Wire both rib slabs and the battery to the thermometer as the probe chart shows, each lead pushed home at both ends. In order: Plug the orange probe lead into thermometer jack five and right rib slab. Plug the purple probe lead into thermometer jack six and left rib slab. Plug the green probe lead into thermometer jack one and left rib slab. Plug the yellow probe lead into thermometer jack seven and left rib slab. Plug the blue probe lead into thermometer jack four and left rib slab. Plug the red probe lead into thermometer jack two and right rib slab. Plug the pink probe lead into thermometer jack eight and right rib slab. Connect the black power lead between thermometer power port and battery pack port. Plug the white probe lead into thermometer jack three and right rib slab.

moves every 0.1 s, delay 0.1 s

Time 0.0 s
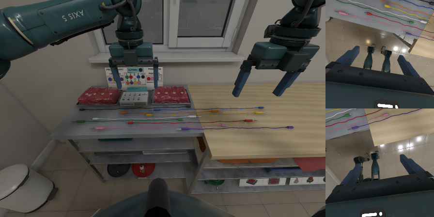C540 R566543324500600501600500503110e609486263 L478548342501600501600499503110e416511304 E498540

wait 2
L503500499500499498500
L506501497499498496500
L510501495498497494500e498500499
L515501494497496491500e497498498
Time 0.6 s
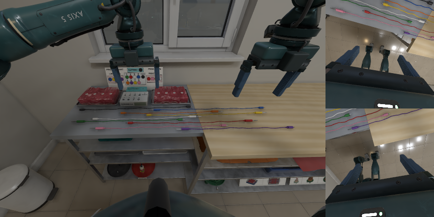C540 R566543324500600501600500503110e609486263 L480548341506600499600494506110e415512304 E498540

L519500492495494488500e495501498
L522499489493492485500e494503499
L525496487492490483500e492503498
L529492485490488481500e491502497
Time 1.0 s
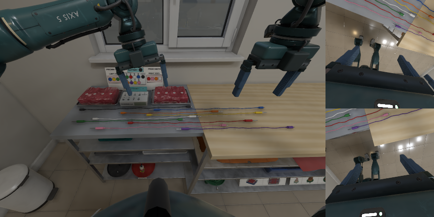C540 R566543324500600501600500503110e609486263 L490547337528596492595474519110e412512303 E498540

L531489484488487480500e491503497
L533484484485485478500e490505497
L533478485481482477500e490503496
L532471486477480476500e488504495
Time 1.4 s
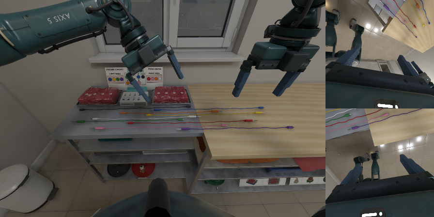C540 R566544324500600501600500503110e609486263 L504540330559579483575454547110e409513302 E498540

L530465489474479475500e487505495
L526460493470478475500e487506495
L521456499466476475500e486506494
L516453507462475475500e486507494
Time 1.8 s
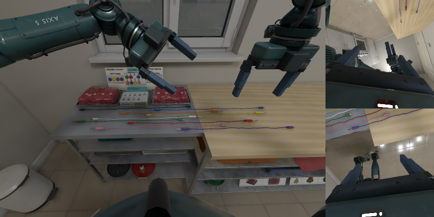C540 R566543324500600501600500503110e609486263 L515523327589542481536463586110e403515300 E498540

L508453515459475475500e486506493
L500454525456475475500e485506492
L491456534453474475500e486506492
L482462541451475475500e485506491
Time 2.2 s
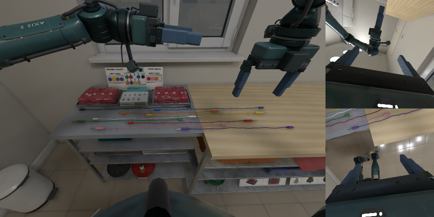C540 R566543324500600501600500503110e609486263 L516503337600500505495521598110e398517297 E498540

L472469546450476474500e486505491
L464478548450476474500
L458490548450476473500
L455502545450477473500
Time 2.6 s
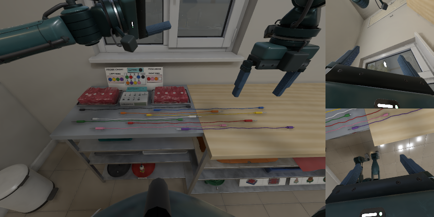C540 R566544324500600501600500503110e609486263 L501493357586482548490586551110e391519292 E498540

L452514540451477473500
L450525532452477473500
L450535523454477474500
L451542514455477476500e489501488
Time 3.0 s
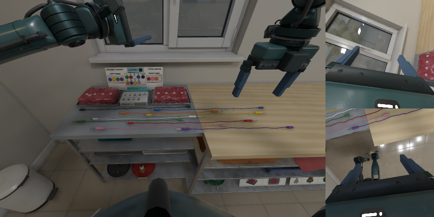C540 R566544324500600501600500503110e609486263 L479503371558500581525595482110e386522288 E498540

L455547504457477478500
L458548495459477480500
L462549486461477483500
L465546479464477485500
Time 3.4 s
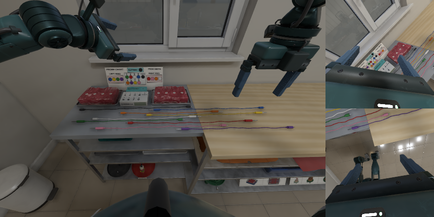C540 R566543324500600501600500503110e609486263 L461524370535539585563557448110e381522283 E498540

L469542473467478488500
L471537469470479490500
L474531468473480492500
L476524469476481494500
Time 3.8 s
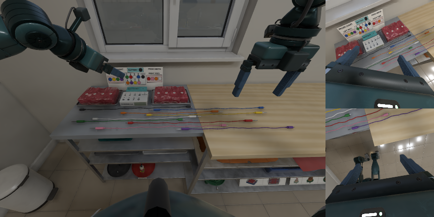C540 R566543324500600501600500503110e609486263 L448541357520570569586521454110e378523278 E498540

L479518470479483495500
L482513472482485496500
L484509476485487497500
L487506480488489498500
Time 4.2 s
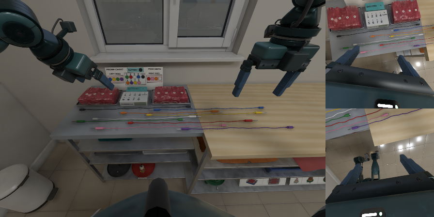C540 R566543324500600501600500503110e609486263 L440547344511586551596504472110e376523275 E498540

L490504484491491499500
L493503488493493500500
L495501492496495500500
L498500496498498500500
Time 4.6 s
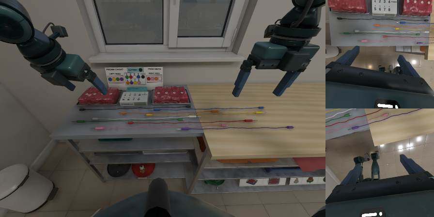C540 R566543324500600501600500503110e609486263 L437549339507590542598500483110e375523274 E498540

L499500499
hold
hold
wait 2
R499500500500502501500
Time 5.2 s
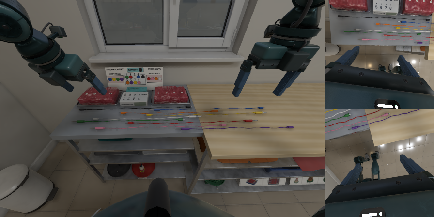C540 R566543324500600501600500503110e609486263 L436549338507591542599500483110e375523274 E498540

R498499500501504503500
R497499500501507506500
R495498499501510508500e505502492
R494497500502514511500e506501489
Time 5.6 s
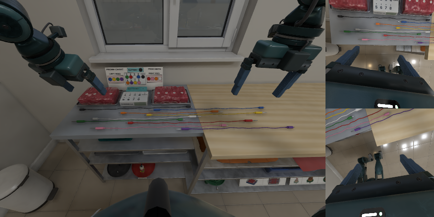C540 R564543324492600503599508493110e611487261 L436549339507591542599500483110e375523274 E498540

R492495500502517513500e508503487 Le500503501
R490494501501520516500e510506486
R488492502500522519500e511508485
R487488503499525522500e512509483
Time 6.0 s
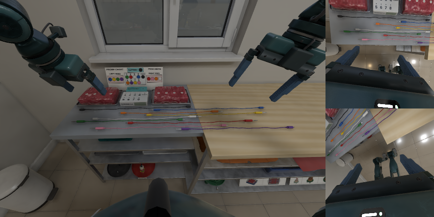C540 R560540325470595510588531465110e615489255 L436549338507591542599500483110e375523274 E498540

R487484504498528525500e513511481
R487480505496529528500e514514481
R487476507493530532500e515517482
R488472509490531535500e515519482
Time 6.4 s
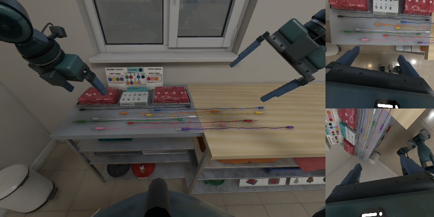C540 R554532327440577524546557432110e621495247 L436549339507591542599500483110e375523274 E498540

R491468510487531538500e514522483
R494464511484530541500e514524484
R498461513481529545500e514527486
R503459514478527548500
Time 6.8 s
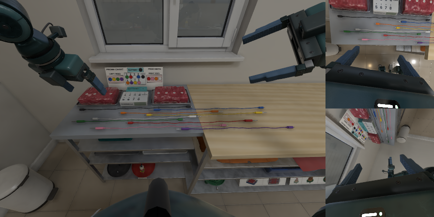C540 R551516332419539543475544414110e627504240 L436549339507591542599500483110e375523274 E498540

R509459515474523552500
R514461515471519554500
R520464518469516558500
R524470520467513560500e509537503
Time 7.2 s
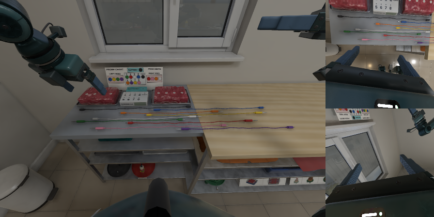C540 R557499339422494562443469424110e631518238 L436549339507591542599500483110e375523274 E498540

R526477522465509561500e507537509
R525486523466505559500
R521495525467502556500
R514504526467500552500
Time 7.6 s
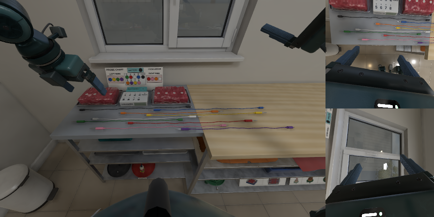C540 R568492348446470578499407463110e633532243 L436549339507591542599500483110e375524274 E498540

R506512525467499546500
R497519522466498543500e497517527
R486524518466497538500e495509527 Le500499499
R478527514466497533500e494504528
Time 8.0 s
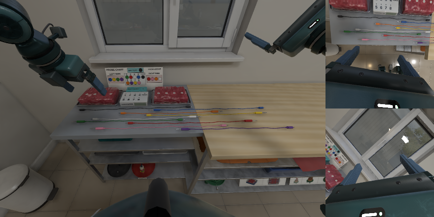C540 R567500358459482590560421512110e632540255 L436549339507591542599500483110e375523274 E498540

R471531509466497528500e492502530
R468535504465498524500e491498529
R468538499464499519500e491493527
R473540495464502514500e491489524
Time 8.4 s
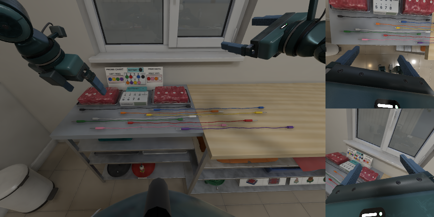C540 R554515361457515589581464545110e628539267 L436549339507591542599500483110e375523274 E498540

R480542491464504509500e491488522 Le500503501
R487541488467506504500e491487519 Le500504501
R494538486470508500500e491487516
R500533484473509497500e492485513
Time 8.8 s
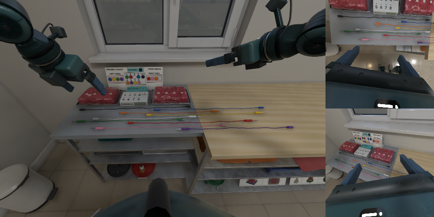C540 R547532356462553576588495548110e624534275 L436549339507591542599500483110e375524274 E498540

R505529483475509496500e493488511
R508524483478509495500e494489509
R509521484481509494500e495488507
R509516485484508494500e495489506
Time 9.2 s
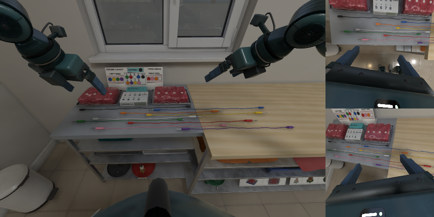C540 R550544349476578557594503535110e622528279 L436549339507591542599500483110e375524274 E498540

R510512486486507494500e496492505
R509509487489506495500e496493504
R508507490491505495500e497493503
R506505492493504496500e498494502
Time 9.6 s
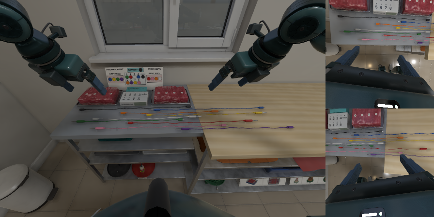C540 R554548343487589545597501525110e620525280 L436549339507591542599500483110e375524274 E498540

R504503495496503498500
R502501498498502499500
hold
R500500500
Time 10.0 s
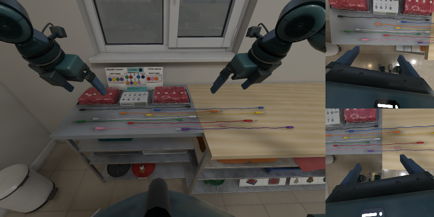C540 R555549342491591541598500522110e620524281 L436549339507591542599500483110e375524274 E498540

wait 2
R500500500500499500460 L500500500500500500460
R500500500500499500460 L500500500500500500460
R500500500500500500460 L500500500500500500460
R500500500500500500460 L500500500500500500460
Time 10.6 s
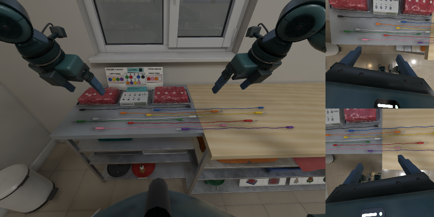C540 R555549342490591541597500523090e620524281 L436549339507591542599500483090e375524274 E498540

R500500500500500500460 L500500500500500500460
R500500500500500500460 L500500500500500500460
R500500500500500500460 L500500500500500500460
R500500500500500500461 L500500500500500500461
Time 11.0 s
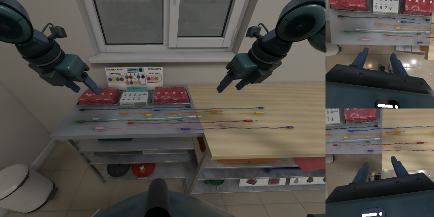C540 R555549342490591541597500523054e620524281 L436549339507591542599500483054e375524274 E498540

hold
hold
hold
hold
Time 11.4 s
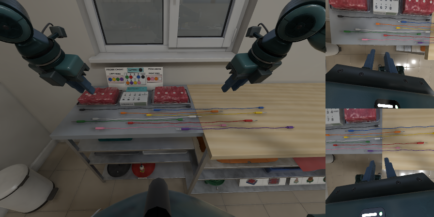C540 R555549342490591541597500523020e620524281 L436549339507591542599500483020e375524274 E498540

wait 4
R499500500
hold
hold
hold
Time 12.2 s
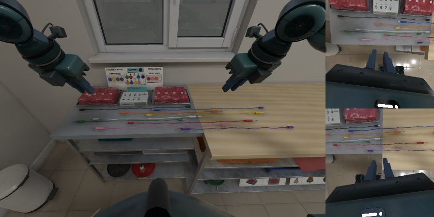C540 R555549342490591541597500523020e620524281 L436549339507591542599500483020e375524274 E498540

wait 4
E495499
E478497
E458495
E448494
E459495
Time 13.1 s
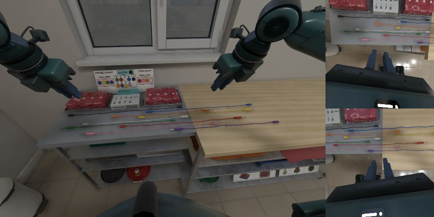C539 R539549348485591539593500536020e612524296 L422549329502591542600500496020e371524257 E490540

hold
hold
hold
hold
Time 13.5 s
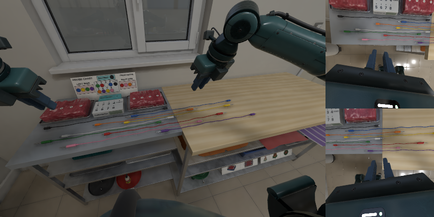C538 R530549351482591538590500543020e606525305 L415549322498591542600500505020e369524246 E486539

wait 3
B502502500
B506508500
B512514500
B517520501
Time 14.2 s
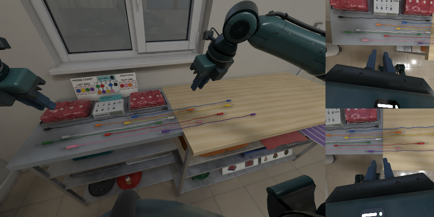C538 R530549351481591538590500543020e606525306 L415549322498591542600500505020e369524246 E486539

B522525501
B525529500
B527532500
B529534501
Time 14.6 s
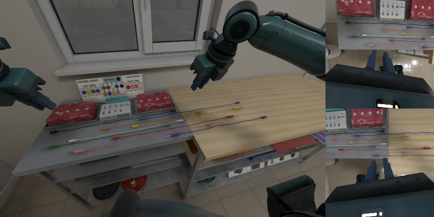C538 R530549351482591538590500543020e606525305 L415549322498591542600500505020e369524246 E486539

L499501500 B530535501
B530535501
B528533501
B526530501
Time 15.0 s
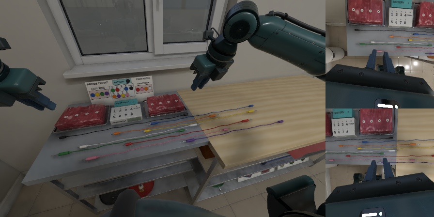C538 R530549351482591538590500543020e607525305 L415550322498591542600500505020e369524246 E486539

R501500500 B523526500
B519522500
B513516500
B508510500
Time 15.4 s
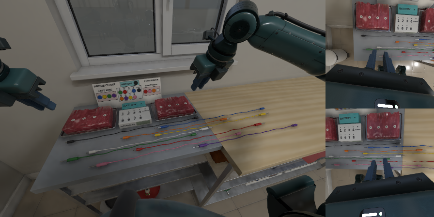C538 R530550351482591538590500543020e607525305 L415550322498591542600500504020e369524246 E486539

hold
hold
hold
hold
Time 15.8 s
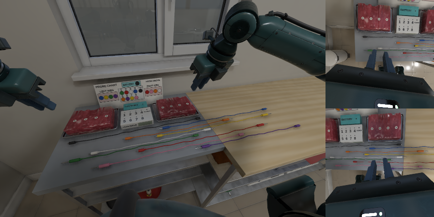C538 R530549351482591538590500543020e606525305 L415550322498591542600500505020e369524246 E486539

hold
R504505502498496496500 L505505502496505503500
R508510504496491491500 L510511505491510506500
R512514506495486487500 L515516508487514510500
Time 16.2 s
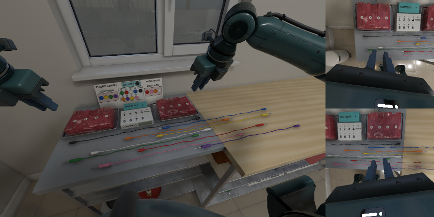C538 R531552352485593534587496549020e606525306 L417552323497593537600504497020e371524250 E486539

R515516507494483485500 L518519510485517512500
R517519508492482482500 L520520510483520513500
R518520509492481481500 L520521510482521513500
R518519509492480481500 L520522511481521514500e532495541
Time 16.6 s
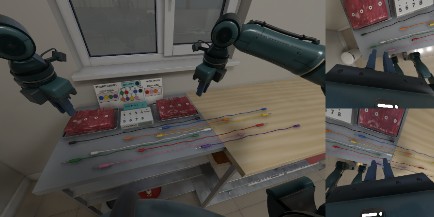C538 R538559355502597522568482572020e602526310 L425561327486598515592518466020e381522268 E486539

R519518509492480481500 L520521511482520514500e537485537
R519518510492480481500 L521520512482520514500e542480534
R519519510493481481500e489498508 L521521513482520513500e547483533
R520520511493481481500e490493506 L523523515482521513500e555486532
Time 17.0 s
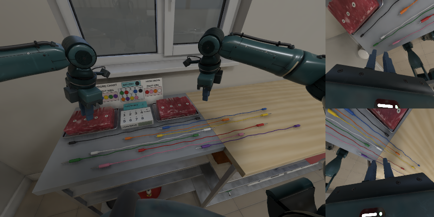C538 R547568360525596514537477590020e597526314 L434570333467594494572521434020e399515284 E486539

R521520513492480481500e490494506 L525524518483521513500e560495531
R523521514492480482500 L527525519483520513500e562511530
R523524515492480481500 L528527520483520513500
R524525516493480481500 L526526519484519513500
